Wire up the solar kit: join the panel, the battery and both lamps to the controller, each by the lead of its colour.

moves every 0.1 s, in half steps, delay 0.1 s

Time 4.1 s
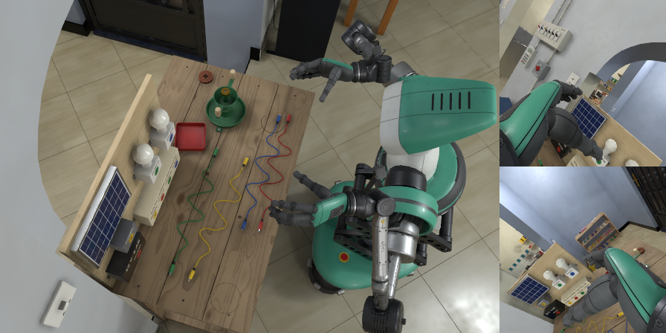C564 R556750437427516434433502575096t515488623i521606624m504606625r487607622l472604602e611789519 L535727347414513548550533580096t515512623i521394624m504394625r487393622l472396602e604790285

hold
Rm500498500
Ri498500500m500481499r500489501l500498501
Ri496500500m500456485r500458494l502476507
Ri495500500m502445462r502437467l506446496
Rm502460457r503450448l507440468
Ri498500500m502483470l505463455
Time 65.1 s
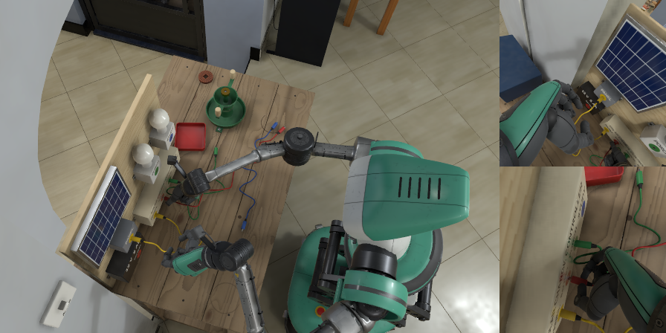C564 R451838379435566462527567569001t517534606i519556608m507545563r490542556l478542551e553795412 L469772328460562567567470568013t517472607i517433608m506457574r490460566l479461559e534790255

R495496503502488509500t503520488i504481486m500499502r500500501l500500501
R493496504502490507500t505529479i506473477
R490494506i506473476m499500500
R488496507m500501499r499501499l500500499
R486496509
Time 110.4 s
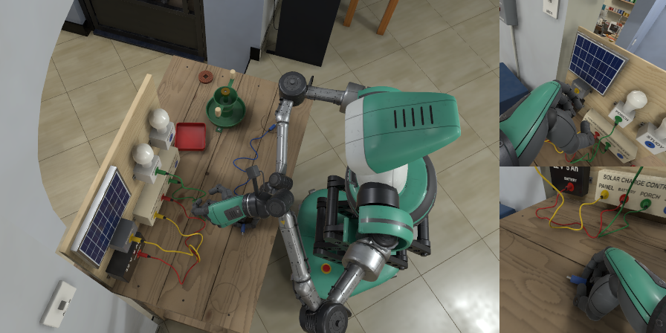C564 R513853363495585447401500510001t518534606i519557607m506544572r490540564l479539557e552801470 L486763356447560560575500566013t518473606i517433608m506456574r490460566l479461559e563784283

Rt500503499i500496499m500500497r500500497l501500498
Rt500502499m500500497l500500498
Rm500500497r500500497l500500498
Rm500500497l500501498
Rr500501498
hold
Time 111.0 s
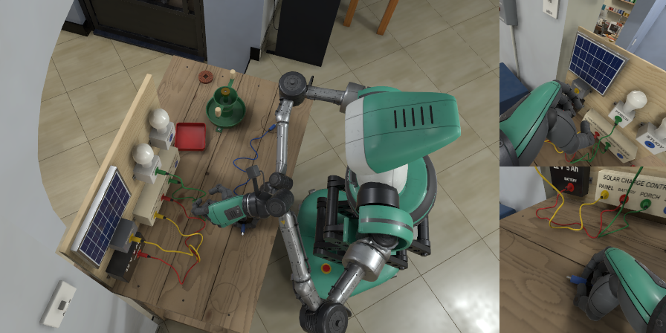C564 R513853363494585447401500510001t518534606i518557608m506544566r490540559l479540553e552801470 L486762356447560560575500566013t518473606i517433608m506456574r490460566l479461559e563784283

R501490502
R502472507
R498452516499504498500
R492438525493514494500
R484442533490528491500
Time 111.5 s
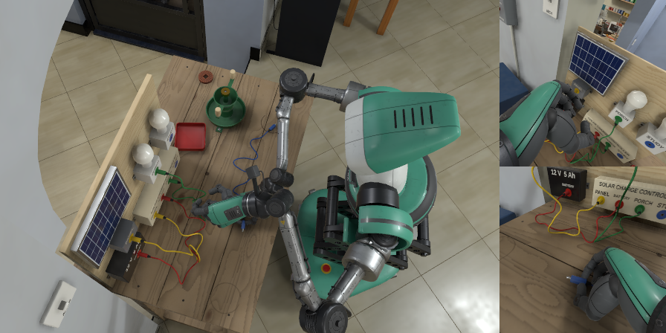C564 R513846366494584447401501512001t518534606i518557608m506544566r490541558l479540553e553798472 L486763356447560560575500566013t518473606i517433608m506456574r490460566l479461559e563784283

R475454537484540488500
R470464538483544486500r500501499
R470468538483546486500
R473470537483548486500
R470470538481548485500
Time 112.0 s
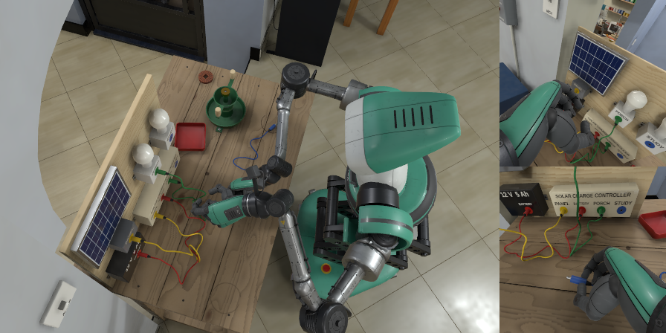C564 R506835375482578440413516546001t518534606i518557608m506544566r490542558l479540553e554796476 L486763356447560560575500566013t518473606i517433608m506456574r490460566l479461559e563784283

R470474538481546485500t500502499
R471480536483546486500
R471486536483548486500
R473490535483548484500
R471494536483548486500
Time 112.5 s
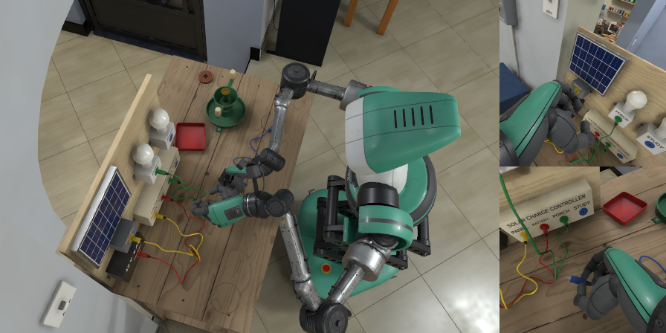C564 R497830384466571438442536573001t518534606i518557608m506544566r490542558l479540553e554797475 L486763356447560560575500566013t518473606i517433608m506456574r490460566l479461559e563784283

R471498536481546485500
R471502536481546485500
R471508536483546486500
R471512534483548486500
R471516534483548486500
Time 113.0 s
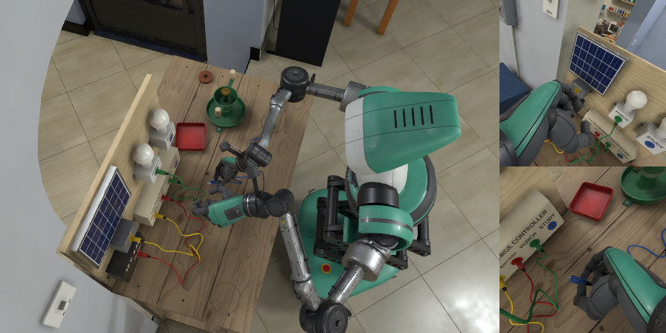C564 R489830394450567445482554582001t518534606i518557608m506544566r490542558l479540553e553799474 L486762356447560560575500566013t518473606i517433608m506456574r490460566l479461559e563784283

R471516534483546486500
R469516534483546486500
R459518535485542486500
R443520534488532491500
R438520528491518494500t500503498i501495497m500501499
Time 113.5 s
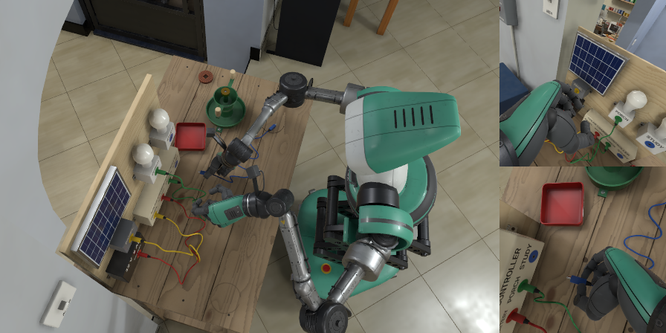C564 R479835403439567458521565573001t518534606i518557608m506544566r490542558l479540553e552802470 L486762356447560560575500566013t518473606i517433608m506456574r490460566l479461559e563784283

R448516520497508497500t500504498i501494497m500501498r499501499l500501499
R466508512
R485502505t500505497i501493496r500501498l500501499
Rt500503499i501496498m500500499
Rt500502499r500500499
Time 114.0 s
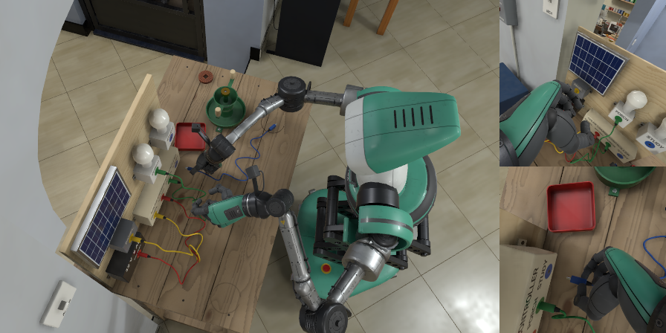C564 R469838407438567460527566570001t517534606i518557608m506545564r490543557l478542552e551802466 L486762356447560560575500566013t518473606i517433608m506456574r490460566l479461559e563784283

R502498500500500502500m500500501r500500501
Rl500499501
hold
R500500500
R493500502
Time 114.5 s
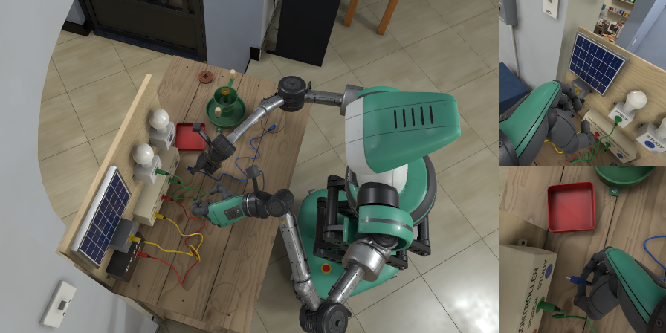C564 R470838407437567460526567570002t517534606i519557608m506545564r490543557l478541552e551802466 L486763356447560560575500566013t518473606i517433608m506456574r490460566l479461559e563784283

R484498506501502502500
R475498510
R472498512501502504500
R475498510
R480498507
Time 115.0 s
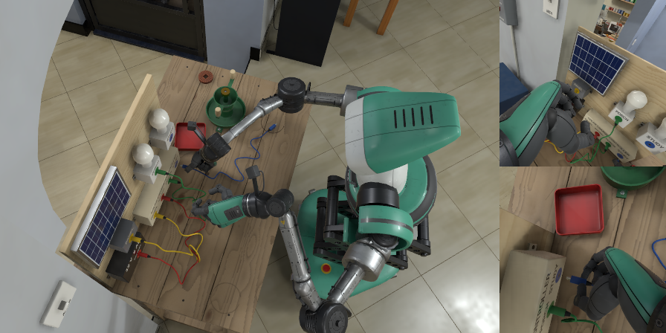C564 R464838409435566461526567570002t517534606i519557608m506545564r490543557l478541552e551801464 L486763356447560560575500566013t518473606i517433608m506456574r490460566l479461559e563784283

R484498506
R486498507500502500500
R488498505
hold
Rt501503499
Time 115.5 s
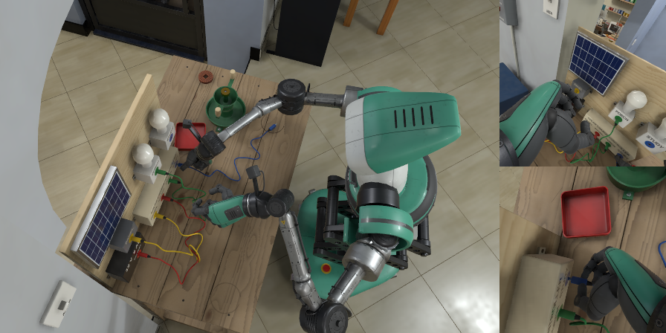C564 R461837411435566461526567570002t517534606i519557608m506545564r490543557l478541552e550800462 L486762356447560560575500566013t518473606i517433608m506456574r490460566l479461559e563784283

Rt502504498i501495497l501501499
Ri501494497m500500499r500500499
R498500501501498502500t502511494i502488493m500499500r500499500l501500500
R498500501502492507500t503520488i504480486m500500501
R496500501502492507500t505527481i506474479m500500501
R491498502501494504500i505474478m500501499r499501499l500500499
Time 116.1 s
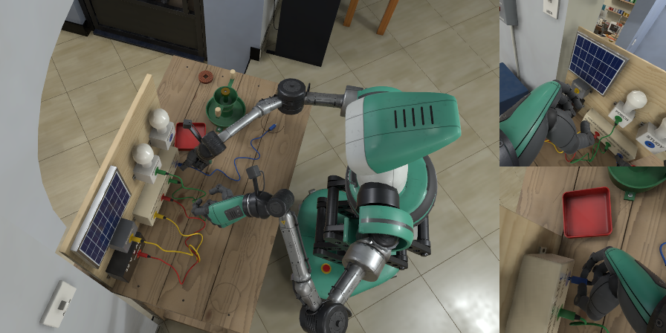C564 R461837411435565461523567571001t517535605i520557608m506544564r490542557l479541552e551801463 L486762356447560560575500566013t518473606i517433608m506456574r490460566l479461559e563784283

R489498503500498502500t506528480i507473477
R486500505l500501499
R482500506t506527481i507472477m500500499
R482500506
R480498507
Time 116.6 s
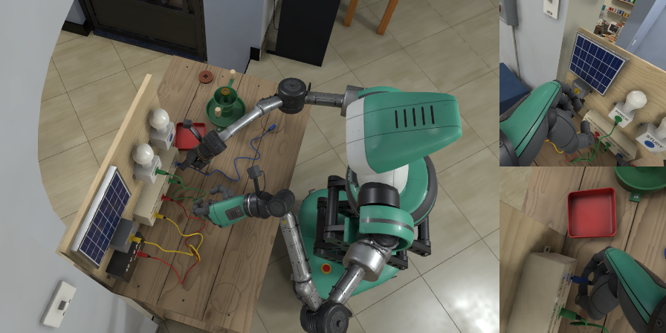C564 R459837411435564459520567571000t516536605i518558608m506545563r489543556l478542551e551801463 L486762356447560560575501566013t518473606i517433608m506456574r490460566l479461559e563784283

R477498509
R480500507
Rt506526480r500500499
hold
hold
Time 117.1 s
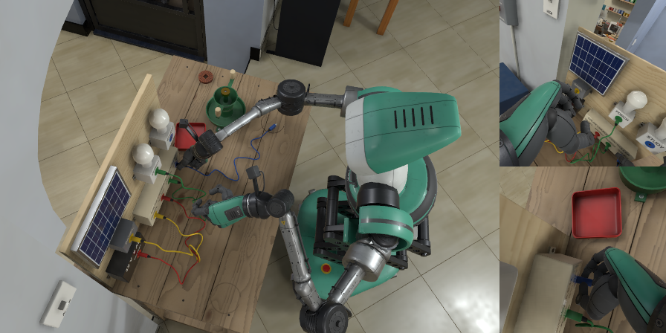C564 R457837411435563459520567571000t516537605i518558608m506545563r489543556l478542551e550800461 L486762356447560560575500566013t518473606i517433608m506456574r490460566l479461559e563784283

hold
R497498503t506524483i507473480m500500501r500500501
R500498498t504513492i503485490m500499505r500499504l500499501
Rt502499500i500500497m500499508r500498508l501499504
R503498497t501493501i499506499m500501507r500499506l501498505
R511498497t501492502i498507500m500500506r500500503l500499504
R521500497t501493501i499506500m500499504r500500502
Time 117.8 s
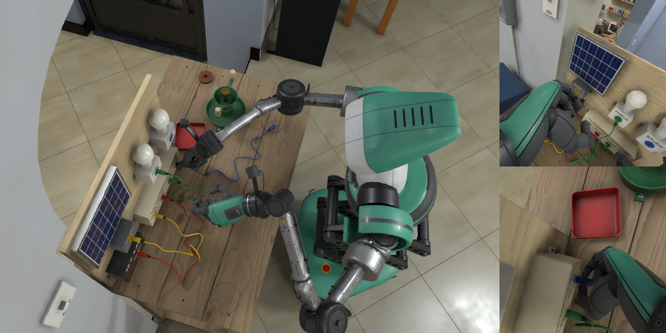C564 R457837411434563459520567571003t517535606i518561607m506544570r490541562l479540555e550800461 L486762357447560560575500566013t518473606i517433608m506456574r490460566l479461559e563784283

R528500496500502500500t501498500i500502500r500500502l500500502
R527500498i500499500
R519500498t500501500r500500501l500500502
Rr500499501
hold
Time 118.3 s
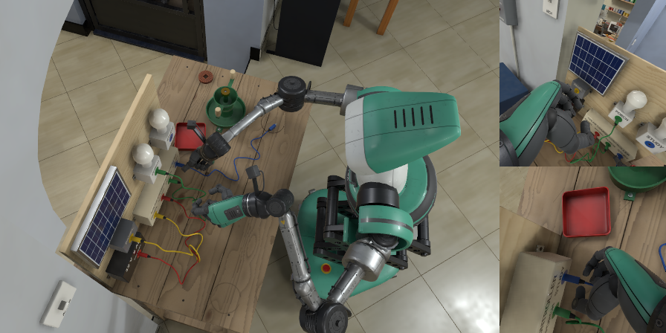C564 R463837410434563460521567571010t518529606i518565608m506543574r490541565l478540558e551801465 L486763356447560560575500566013t518473606i517433608m506456574r490460566l479461559e563784283

Rl501500501
hold
R498500500l501499501
hold
R498502500
hold
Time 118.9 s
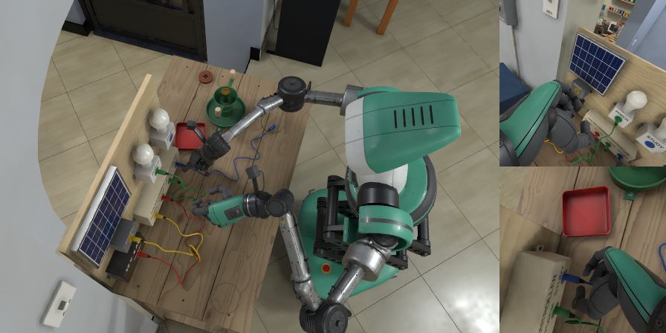C564 R462838410434563460521567571009t518530607i518564608m506543574r490540566l479539560e551801465 L486763356447560560575500566013t518473606i517433608m506456574r490460566l479461559e563784283

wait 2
Rt500505500i501495500
hold
Ri501495500
Ri500495500
Rt500501500i500495500
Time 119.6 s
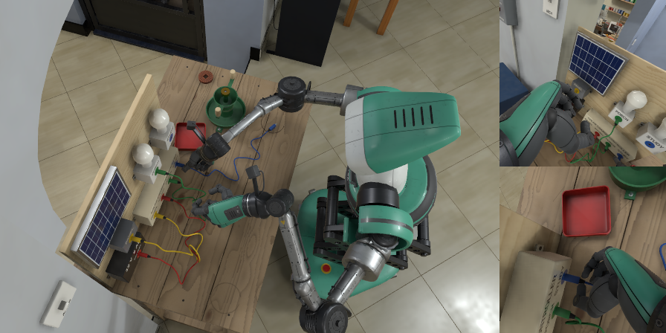C564 R462838410434563460521567571002t518534607i519560608m506543574r490540566l479539560e551801465 L486763356447560560575500566013t518473606i517433608m506456574r490460566l479461559e563784283

Rt500502500i500495500
Rt500503500i501495500
Rt500503498i501496498
Rt502513491i503487491m500500497r500500498l500500498
Rt503522483i505479482r500500497
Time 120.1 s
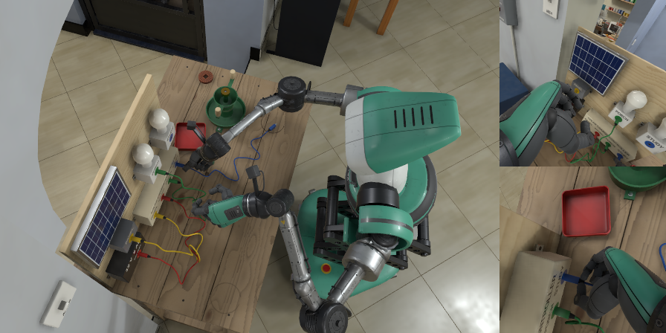C564 R463838410434563460521567571000t518535608i519555609m507543574r490540566l479539560e551801465 L486762356447560560575500566013t518473606i517433608m506456574r490460566l479461559e563784283

Rt504525483i506477482m500500497r500500497l501500497
Rt503520487i505481486m500500497r500500497l501501497
R500496502501500502500t503519488i504482487m500500497r500500497
R498494500t503522485i505479484m500500497r500500497l500500498
R496494501t504524482i506477481m500500497r500500497l500500498
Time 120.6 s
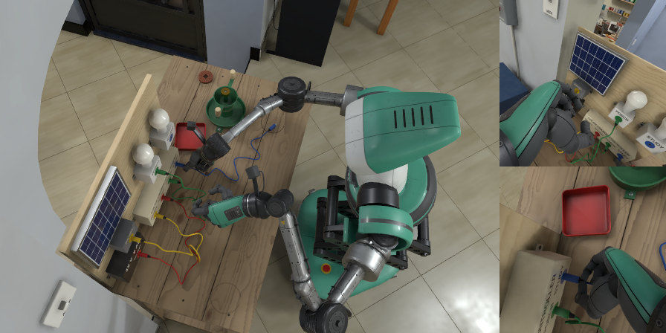C564 R462838410434563460521567571000t517538606i519553607m507543569r490540561l479540556e551801465 L486763356447560560575500566013t518473606i517433608m506456574r490460566l479461559e563784283

R493494502t504527479i506475478m500500497l500500498
R493496504t505527478i507474477m500500497r500501497l500501498
R490496506m500500497l500501498
R488496507m500501498
R486496509
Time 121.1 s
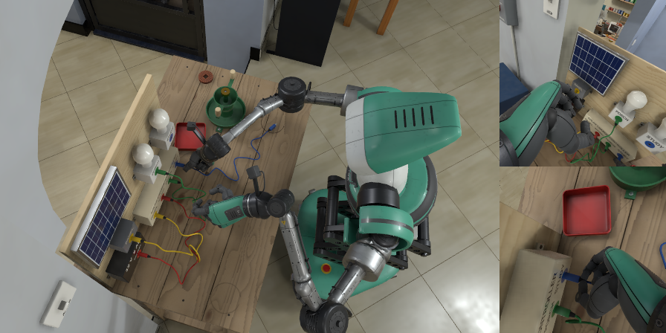C564 R462838409434563460520567572000t517539605i519554608m507544564r490541557l478541552e551801464 L486762356447560560575500566013t518473606i517433608m506456574r490460566l479461559e563784283

R483496510m500501499r500501499l500501499
R483498512
R480498514
Rt505526479r499502499
hold
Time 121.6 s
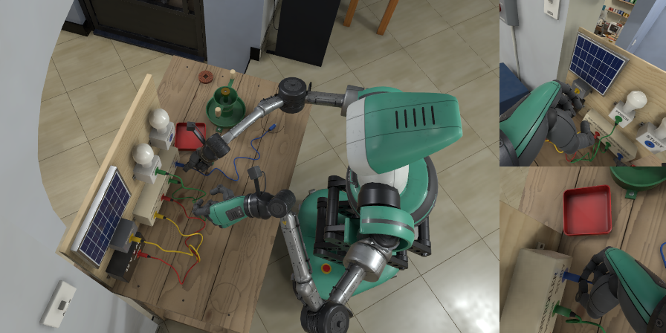C564 R462838409434563460520567572000t517540605i519554607m507545563r490542556l478542551e551801464 L487762356447560560575501566013t518473606i517433608m506456574r490460566l479461559e564784283

R482496514
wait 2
R487496509t504523483i506475481
R494496507t504520487i505478485m500501499l500500499
R497496503t503516490i504481489r500501499l500501499
R500496502t502512493i503485492m500501499
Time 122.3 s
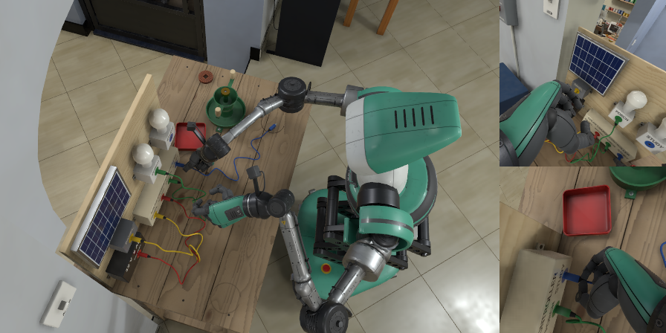C564 R462838409433563460520567572000t517539606i519554608m507545562r489543555l478542550e551801464 L486762356447560560575500566013t518473606i517433608m506456574r490460566l479461559e563784283

R501496502t501509495i502488494
R502496500500498500500t501508496i502490495
Rt501507496i502491495m500499501l501499501
Ri501491495r500499501
Rt500506496i500492495
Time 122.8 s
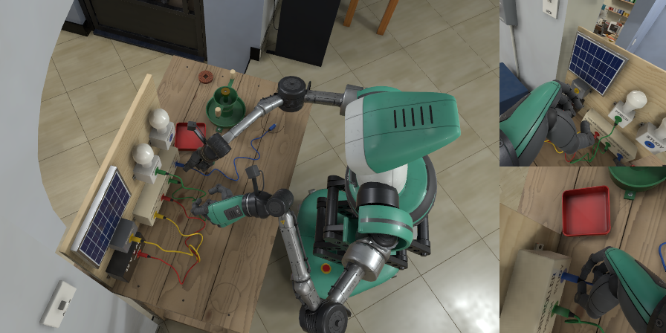C564 R463838409434563460520567572000t519537607i522554609m507545562r490544555l478542550e551801465 L486763357447560560575500566013t518473606i517433608m506456574r490460566l479461559e563784283

hold
Rt500505497i501493496
Rt500504498i501494497
Rt500501499i501499498m500500502r500499502l500499501
R500498500t499495500i499507499m500499507r500499504l501498505
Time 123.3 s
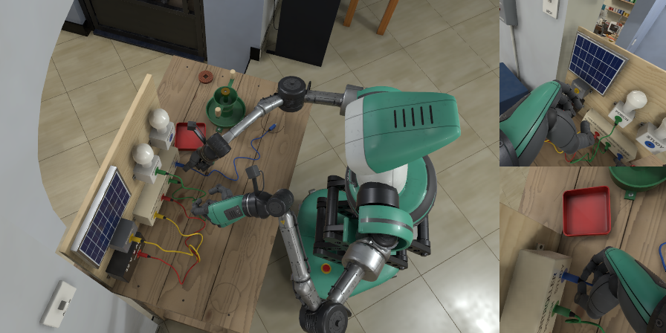C564 R462837410434563460520567572000t518537607i519554609m507545563r490543556l478542551e551801465 L486763356447560560575500566013t518473606i517433608m506456574r490460566l479461559e563784283

Rt500491501i499512499m499499508r500497507l500499505
Rt499491502i498512500r500498507l501499504
R500500500t500495500i499507500r500499505l500500502
Rt500498499m500500502l500500502
Rm500500504r500500502l500500502
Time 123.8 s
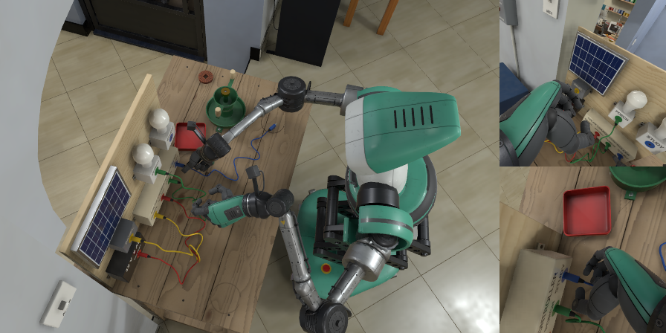C564 R462837409434563460520567572013t517528607i517567608m506544571r490540565l478540557e551801465 L486763356447560560575500566013t518473606i517433608m506456574r490460566l479461559e563784283

Rm500500502r500500501
Rm500500502
R504496501i500499500l501500501
R515488506
R533476510
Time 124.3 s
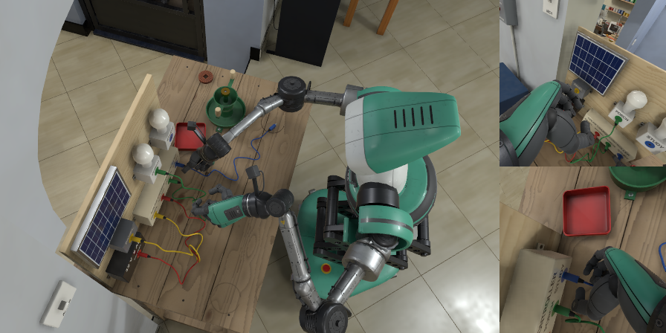C564 R463837410434563460520567572013t517527606i517567608m506544574r490540566l479540559e551801465 L486763356447560560575500566013t518473606i517433608m506456574r490460566l479461559e563784283

R551464510l500499501
R566454508
R578438502503496503500
R584422502509492506500 L501502502
R579406513516484510500 L507510514498506500500
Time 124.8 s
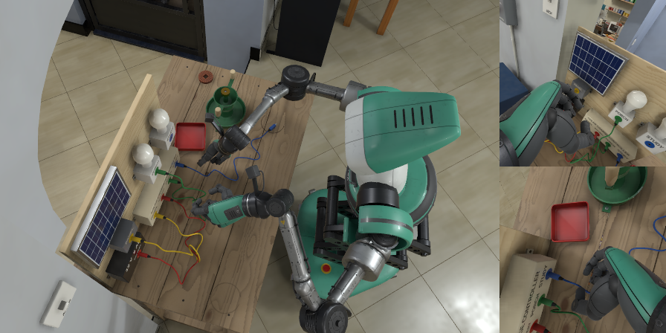C564 R478825411433562459517566573013t517527606i517567608m506544574r490540566l478539560e554799475 L486763356447560560575500566013t518473606i517433608m506456574r490460566l479461559e563784283

R571400529521480513500 L515522530496514499500
R563396538525476516500e532430555 L526536554494524501500
R562396542525474516500e544410558 L534550574491532502500
R562396542527474517500e550414555 L539560585489540502500e498512501
R562396542527476517500e558420551 L542566592488544499500e490514506
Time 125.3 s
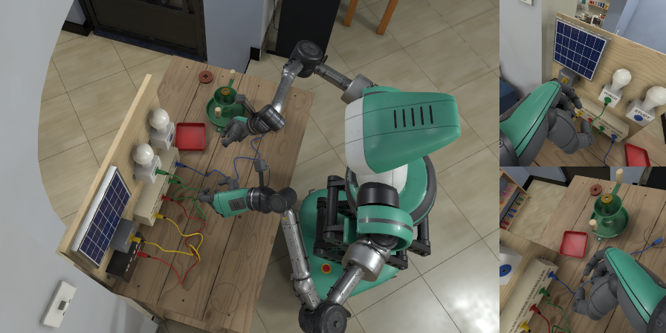C564 R496799420433561458494552585013t517527606i517567608m506544574r490540566l478539560e561783488 L492772369459563566586504550013t518473606i517433608m506456574r490460566l479461559e563786283

R562396542527476517500e561434547 L543566595488544499500e482512514
R562396544525474516500e559452545 L545568597488544499500e475514519
R560398543525474516500e558468543 L544566599489544502500e472516524
R560398543525476516500 L542568599489544502500e466518531
R560398541527476517500 L542568599487544501500e460518538
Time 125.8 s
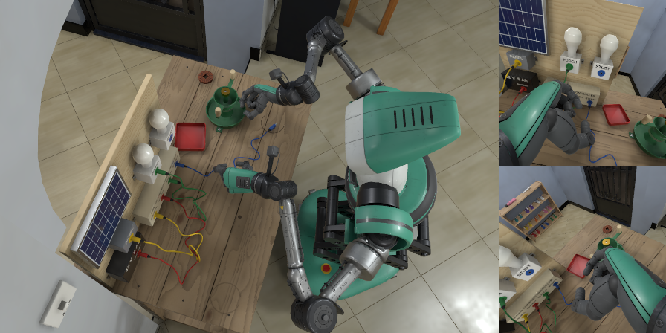C564 R511773431433560457468528590013t517527606i517567608m506544574r490540566l478539560e576769501 L504789394486571570599507512013t518473606i517433608m506456574r490460566l479461559e558790286

R560400541527476517500 L545568597488544499500
R554404540522476518500 L544566599488542499500
R549416534519478515500 L542568599488542499500
R537436525516484512500 L544568599487544501500e457520566
R524456518511490507500 L542568599489544502500e460518571
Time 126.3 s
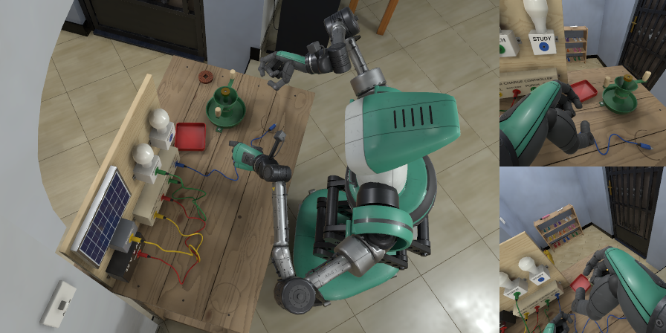C564 R525749440433560456447504585013t517527606i517567608m506544574r490540566l478539560e590765509 L517808419513578561596506473013t518473606i517433608m506456574r490460566l479461559e547795299

R512478509505496503500 L544568599489542502500e462518579
L544568599490542500500e465520586
R500498500 L542568599490542500500
L542572592490538500500
L538574575491526502500
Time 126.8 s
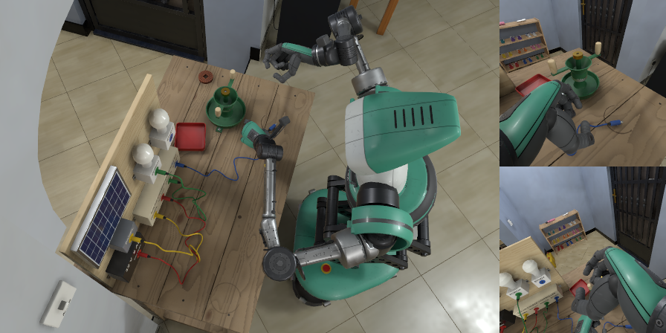C564 R528745442433560456445500583013t517527606i517567608m506544574r490540566l478539560e593764510 L529826444533583544578502438013t518473606i517433608m506456574r490460566l479461559e537800320

L531574553496516501500
L521564532
L512548517e500518516
L506524508
hold
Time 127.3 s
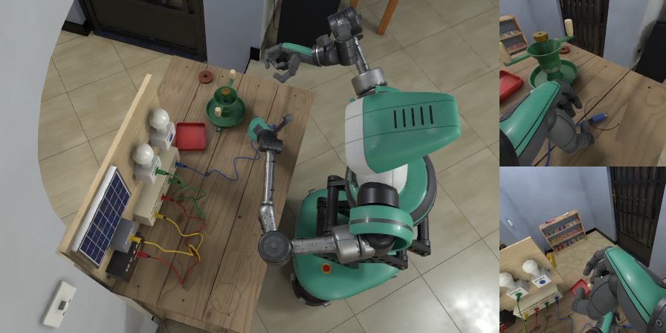C564 R528745442433560456445500583013t517527606i517567608m506544574r490540566l478539560e593764510 L536842455537585538571500430013t518473606i517433608m506456574r490460566l479461559e536808333

hold
hold
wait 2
L498500500
hold
L498500500
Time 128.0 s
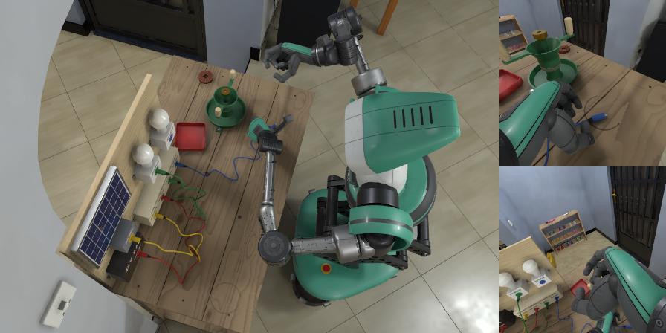C564 R528745442433560456445500583013t517527606i517567608m506544574r490540566l478539560e592765510 L536842455537585538572500430013t518473606i517433608m506456574r490460566l479461559e536808333

hold
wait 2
L509510513500502502500
L518524527500504502500
L521536532
L517540525498502500500
